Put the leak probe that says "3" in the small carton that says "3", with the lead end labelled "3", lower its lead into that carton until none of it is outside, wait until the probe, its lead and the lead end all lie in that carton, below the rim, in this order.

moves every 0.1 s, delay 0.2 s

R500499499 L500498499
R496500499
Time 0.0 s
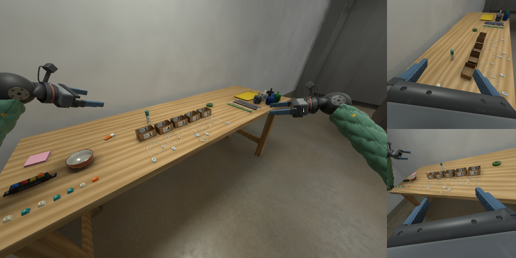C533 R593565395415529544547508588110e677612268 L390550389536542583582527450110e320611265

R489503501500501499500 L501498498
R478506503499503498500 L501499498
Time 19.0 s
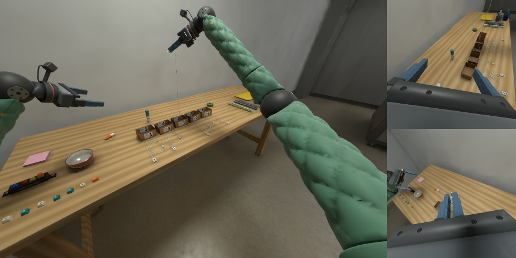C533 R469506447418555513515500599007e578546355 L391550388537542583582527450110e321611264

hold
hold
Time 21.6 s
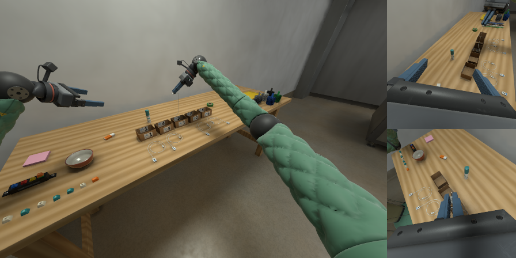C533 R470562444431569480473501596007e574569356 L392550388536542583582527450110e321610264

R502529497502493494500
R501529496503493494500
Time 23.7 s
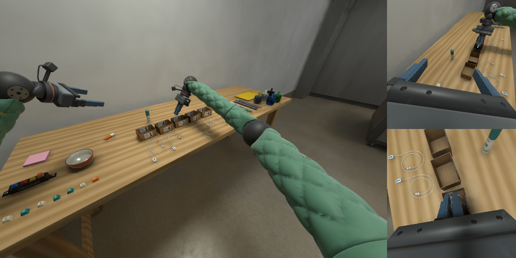C533 R471596442454584471447500585007e568576356 L392550388537542583582527450110e321610264

R506521503
R505522503501499499500
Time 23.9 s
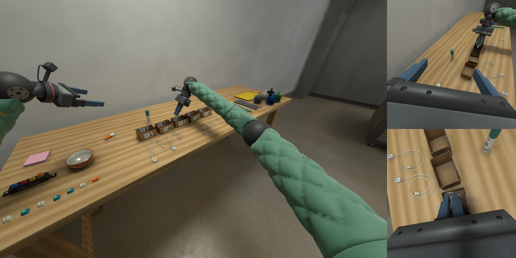C533 R471598442454584471447500585007e568576356 L392550388537542583582527450110e321610264

R504522502
R502519500501499500500
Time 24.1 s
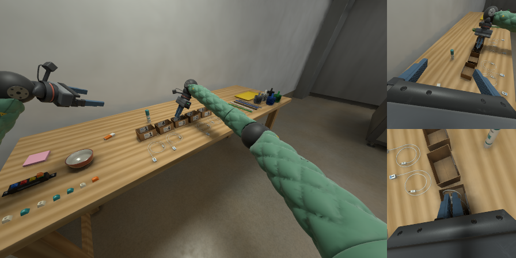C533 R472603443455585471446500584007e567579355 L392550388537542583582527450110e321610264

R501515499
R501511499
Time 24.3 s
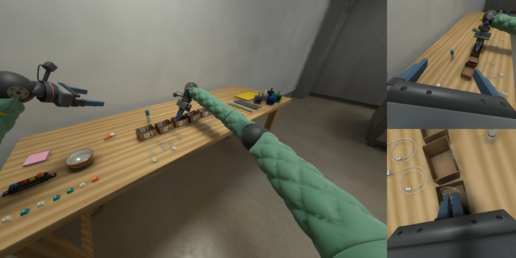C533 R473608444456585471446500584007e567581355 L392550388537542583582527450110e321610264

R501506498
hold
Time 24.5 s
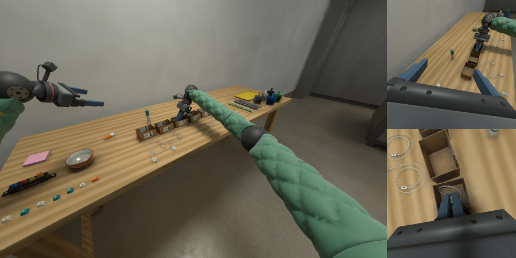C533 R473611444456585471445500584007e567582355 L392550388537542583582527450110e321610264

hold
hold
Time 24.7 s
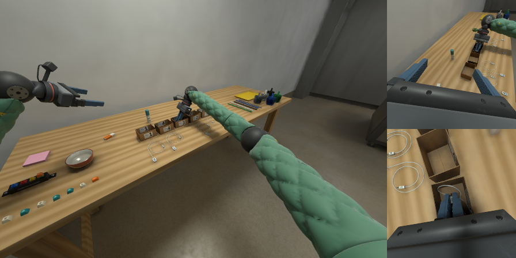C533 R473612444456585471445500584007e567583354 L392550388537542583582527450110e321610264

R501498498500500500514
R501498499500500500511
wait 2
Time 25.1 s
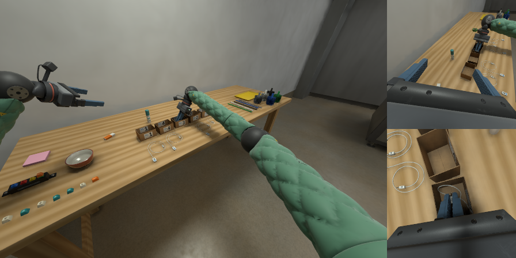C533 R473612444456585471445500584007e567583354 L392550388537542583582527450110e321610264

R501494498
R501487498
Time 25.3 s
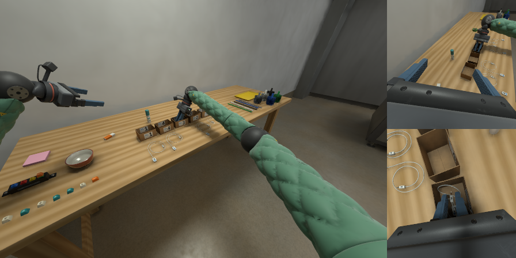C533 R473612444456585471445500584018e567583354 L392550388537542583582527450110e321610264

R502475499
R503463500
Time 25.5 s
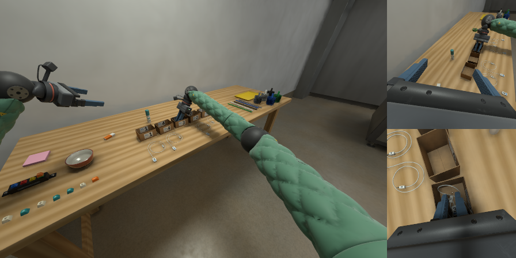C533 R473612444456585471445500584018e567583354 L392550388537542583582527450110e321610264

R508455504498500503532
R515454509495500508500
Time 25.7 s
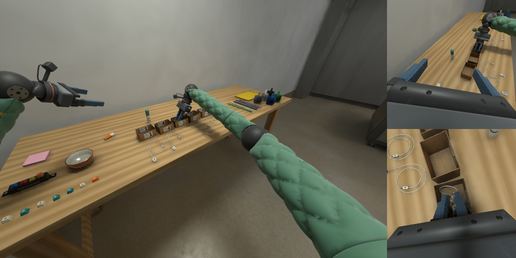C533 R473608444456585471445500584018e567581355 L392550388537542583582527450110e321610264

R522458513493500511540
R524464514492500512540
